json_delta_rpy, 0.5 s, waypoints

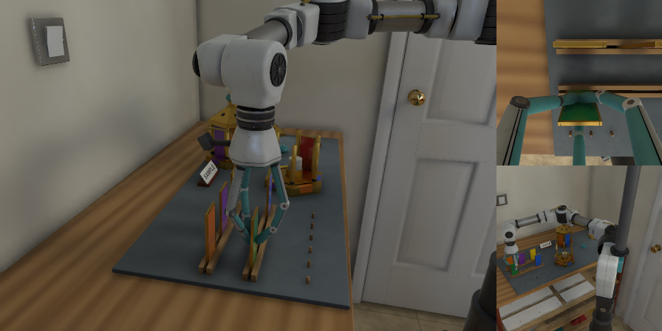R 653 -158 77, 0 0 -100, -93 -37 0, 2, tips 0 -8 199, 5 1 199, -9 5 200. Base. Camera 915 326 441, -42 -82 -38, -89 45 2

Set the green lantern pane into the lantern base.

{"arm": {"position": {"x": -10.8, "y": -33.6, "z": 54.9}, "rotation": {"roll": 0.0, "pitch": -0.1, "yaw": -0.1}, "grip": 0.00, "thumb": {"thumb_x": 0.0, "thumb_y": 5.9, "thumb_z": -2.1}, "index": {"index_x": -8.0, "index_y": -2.6, "index_z": -3.5}, "middle": {"middle_x": 10.7, "middle_y": -6.2, "middle_z": -4.6}}, "base": {"forward": 0.1, "left": -0.1, "turn_left": 0.0}}
